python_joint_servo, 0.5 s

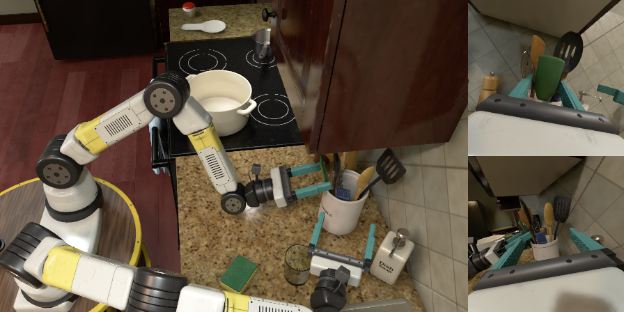R joints 29 62 27 56 68 72 59, 845 -128 216, 39 92 8, 91 -40 7, 110. L joints -2 50 13 106 4 -85 159, 825 43 202, 95 0 32, 0 -100 0, 64. Camera 542 -727 1091, 3 69 -72, 100 -5 0
right.servo_j([0.504, 1.083, 0.471, 0.972, 1.183, 1.251, 1.034])
right.gripper.move(0.110)
left.servo_j([-0.035, 0.879, 0.219, 1.848, 0.062, -1.484, 2.767])
left.gripper.move(0.064)

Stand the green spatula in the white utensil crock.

right.servo_j([0.505, 1.081, 0.471, 0.974, 1.183, 1.251, 1.033])
left.servo_j([-0.025, 0.794, 0.243, 2.023, 0.081, -1.572, 2.761])
